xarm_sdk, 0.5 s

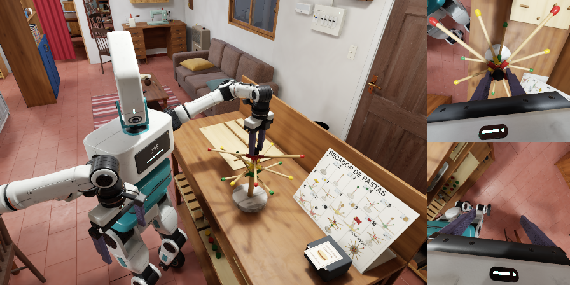R 294 -327 290, 0 0 -100, 0 -100 0, 128. L 474 262 301, 0 1 -100, 34 94 1, 43. Base. Camera 737 -622 949, -39 73 -56, 88 47 1
right.set_servo_cartesian([294.5, -327.1, 290.3, -179.9, 0.0, 0.0])
right.set_gripper_position(850)
left.set_servo_cartesian([473.5, 262.1, 301.2, 179.4, -0.1, 160.2])
left.set_gripper_position(283)
base.move(0.0, 0.0, 0.0)

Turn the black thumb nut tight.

right.set_servo_cartesian([294.7, -327.0, 290.3, -180.0, 0.0, 0.0])
left.set_servo_cartesian([474.0, 261.5, 301.2, 179.4, 0.2, 178.3])
left.set_gripper_position(285)
